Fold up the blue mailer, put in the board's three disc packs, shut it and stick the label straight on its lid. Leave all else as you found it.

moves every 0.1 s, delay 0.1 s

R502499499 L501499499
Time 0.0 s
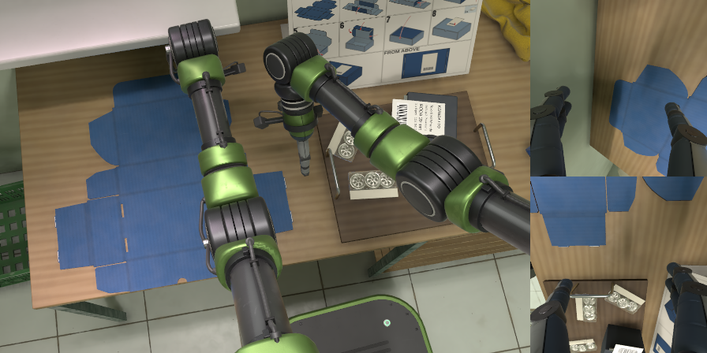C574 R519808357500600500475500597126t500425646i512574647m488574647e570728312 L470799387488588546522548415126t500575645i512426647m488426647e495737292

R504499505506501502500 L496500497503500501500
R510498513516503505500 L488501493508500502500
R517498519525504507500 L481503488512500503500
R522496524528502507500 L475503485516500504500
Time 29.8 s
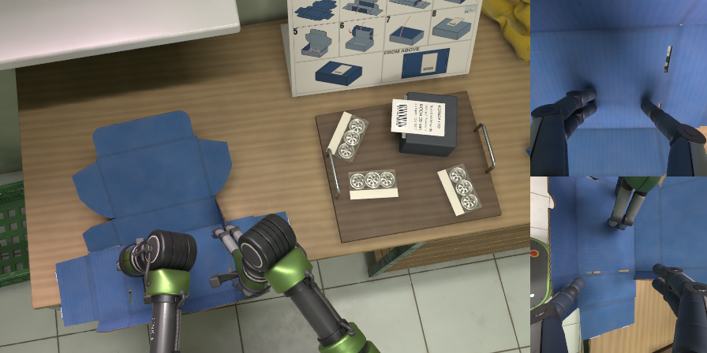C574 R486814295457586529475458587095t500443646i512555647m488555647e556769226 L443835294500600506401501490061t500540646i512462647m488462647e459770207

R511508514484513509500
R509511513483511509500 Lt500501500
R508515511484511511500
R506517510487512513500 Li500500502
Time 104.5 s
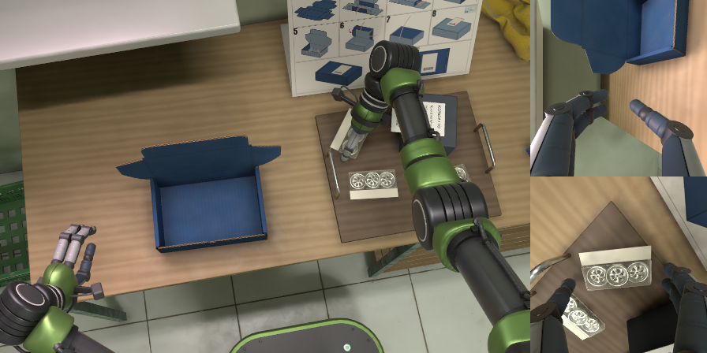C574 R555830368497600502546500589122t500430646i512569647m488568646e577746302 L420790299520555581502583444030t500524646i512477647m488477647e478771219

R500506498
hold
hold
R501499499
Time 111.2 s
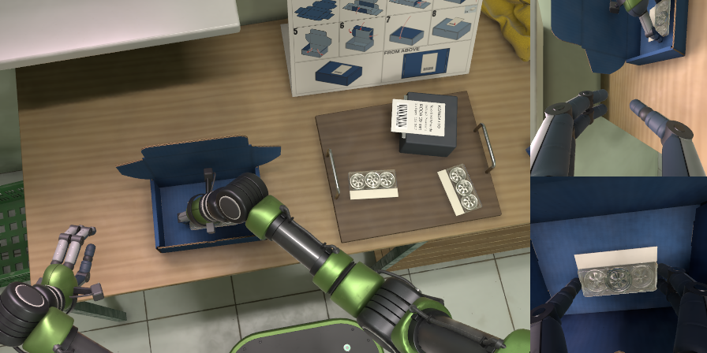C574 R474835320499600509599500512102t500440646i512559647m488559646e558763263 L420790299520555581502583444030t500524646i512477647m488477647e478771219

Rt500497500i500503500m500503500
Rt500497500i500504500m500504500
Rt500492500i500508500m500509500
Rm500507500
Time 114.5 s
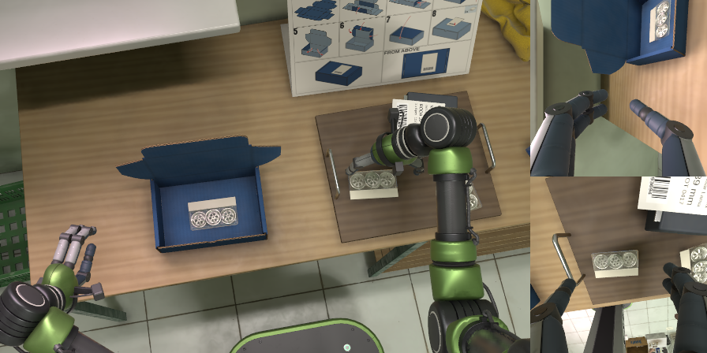C574 R565812342500600500600501508122t500430646i512569647m488569646e586769258 L420790299520555581502583444030t500524646i512477647m488477647e478771219

hold
R500516501
R500532504500501500500
R498541504
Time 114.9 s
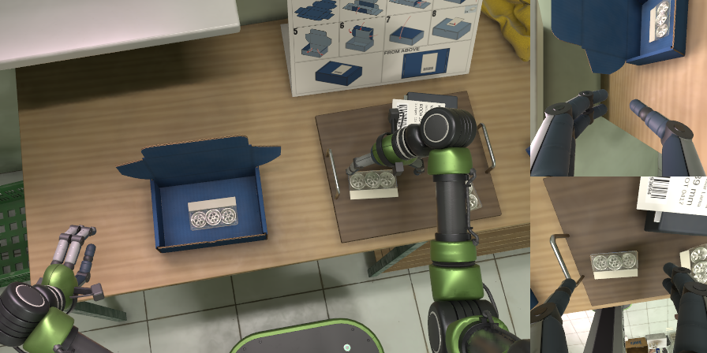C574 R565813342500600500600500508122t500430646i512569647m488569646e586769258 L420790299520555581502583444030t500524646i512477647m488477647e478771219

R497539504
R495534501501501500500
R494529500
R495521499
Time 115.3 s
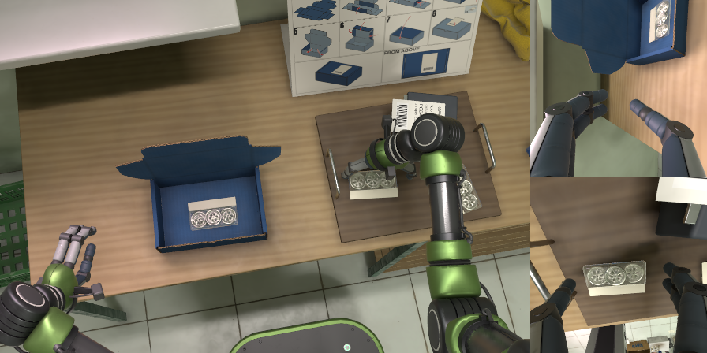C574 R564828343500600499600500507122t500430646i512569647m488569646e586769259 L420790299520555581502583444030t500524646i512477647m488477647e478771219

R498513499
R500506499
hold
hold
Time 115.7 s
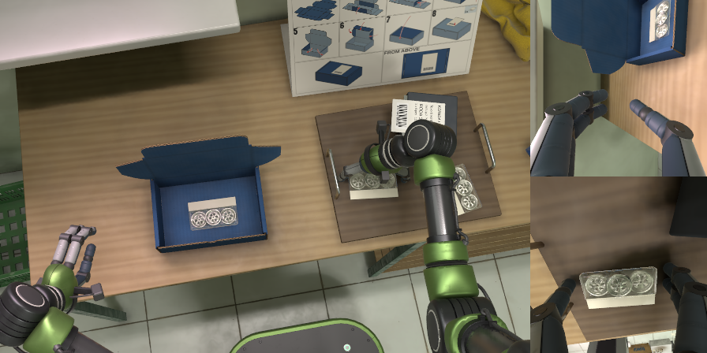C574 R562833343500600500600500506122t500430646i512569647m488569646e585769259 L420790299520555581502583444030t500524646i512477647m488477647e478771219

hold
Rt500508500i500493500m500491501
Rt500512500i500489500m500487501
Rt500512500i500489500m500488500
Rt500511500i500489500m500488500
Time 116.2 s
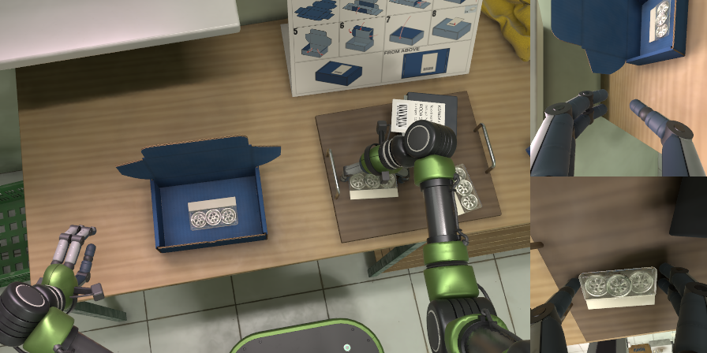C574 R562833343500600500600500506106t500439646i512562647m488561647e585769258 L420790299520555581502583444030t500524646i512477647m488477647e478771219

Rt500501500i500501500m500499500
Rt500507501i500495501m500495501
Rt500514502i500490502m500490502
Rt500519501i500486502m500485502
Ri500485502
Rt500518501i500484502m500483502
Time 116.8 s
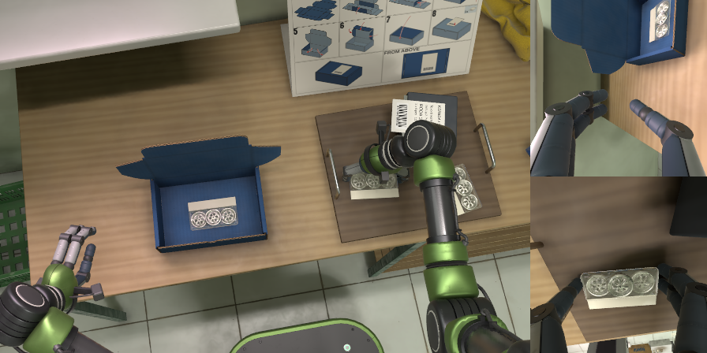C574 R562834343500600500600500506101t500442646i512561647m488560646e585769258 L420790299520555581502583444030t500524646i512477647m488477647e478771219

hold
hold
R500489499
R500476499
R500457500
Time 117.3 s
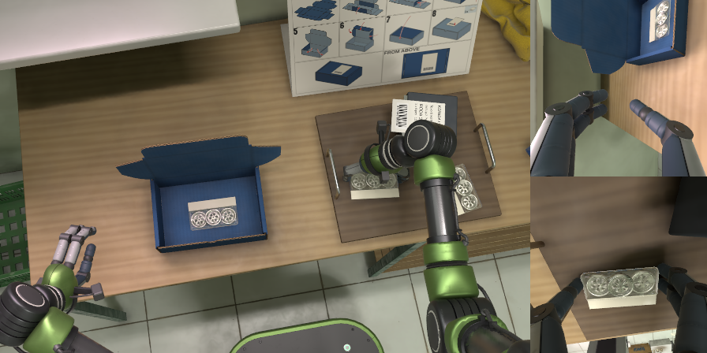C574 R562832343500600500600500506100t500443646i512560647m488560647e585769258 L420790299520555581502583444030t500524646i512477647m488477647e478771219

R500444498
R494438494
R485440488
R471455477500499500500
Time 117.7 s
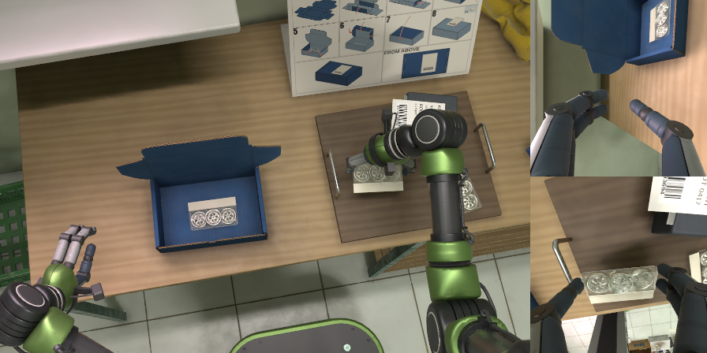C574 R561813342500600501600500506097t500444646i512561647m488554647e585769258 L420790299520555581502583444030t500524646i512477647m488477647e478771219

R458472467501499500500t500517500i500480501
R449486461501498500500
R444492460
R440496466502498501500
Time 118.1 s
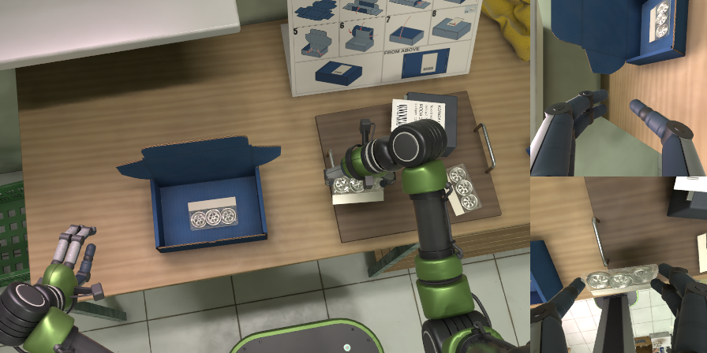C574 R547803332500600502600499507095t500445646i512561646m488553648e584770252 L420790299520555581502583444030t500524646i512477647m488477647e478771219

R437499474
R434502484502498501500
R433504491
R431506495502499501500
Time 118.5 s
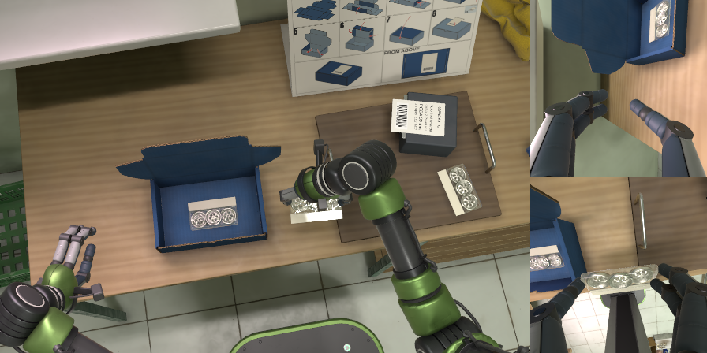C574 R525803323500600504600499509095t500445646i512561646m488552648e582770248 L420790299520555581502583444030t500524646i512477647m488477647e478771219

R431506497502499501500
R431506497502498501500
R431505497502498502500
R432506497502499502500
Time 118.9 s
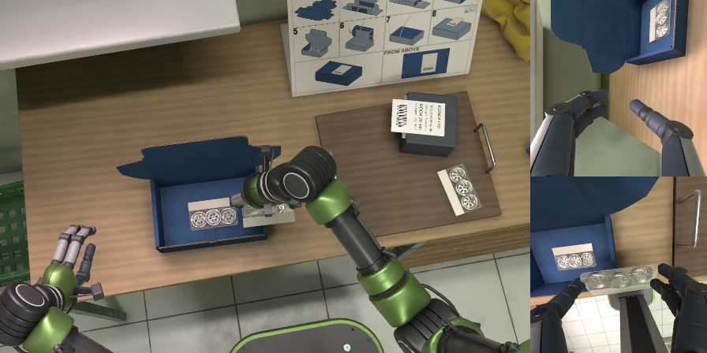C574 R501805321501600506599499511094t500445646i512561646m488552648e574769255 L420790299520555581502583444030t500524646i512477647m488477647e478771219

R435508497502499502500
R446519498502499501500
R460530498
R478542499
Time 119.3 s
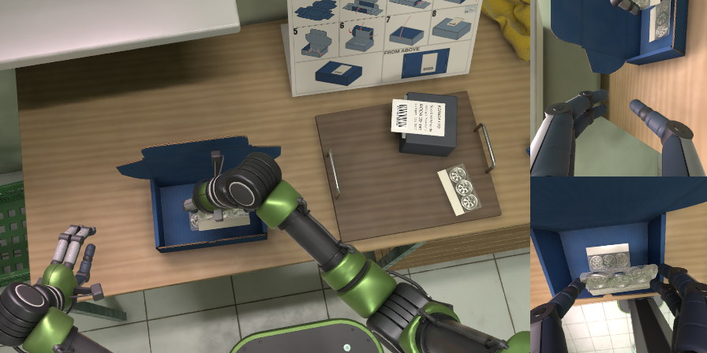C574 R479810320500600508599499512093t500446645i512560646m488552648e562765261 L420790299520555581502583444030t500524646i512477647m488477647e478771219

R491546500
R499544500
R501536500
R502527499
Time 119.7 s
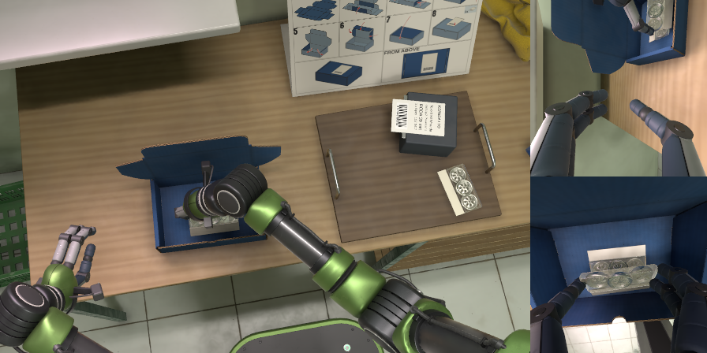C574 R475825320500600508599499512093t500446645i512560646m488552648e558764262 L420790299520555581502583444030t500524646i512477647m488477647e478771219

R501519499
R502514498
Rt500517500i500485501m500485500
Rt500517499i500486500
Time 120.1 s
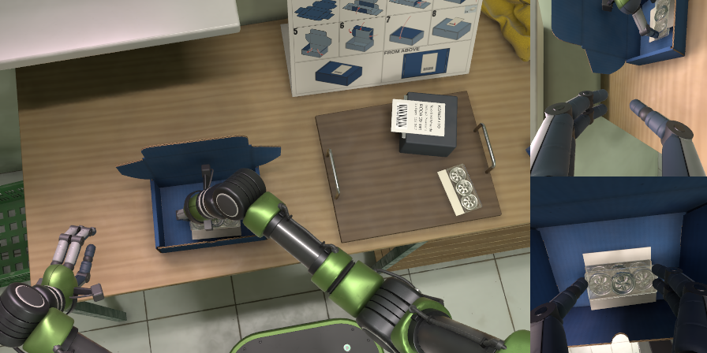C574 R474830321500600509599498512088t500449646i512553647m488555647e557763263 L420790298520554581502583444030t500524646i512477647m488477647e478771219

hold
hold
R504502499t500513500i500490501m500486500
R504498498t500504501i500497501m500495501
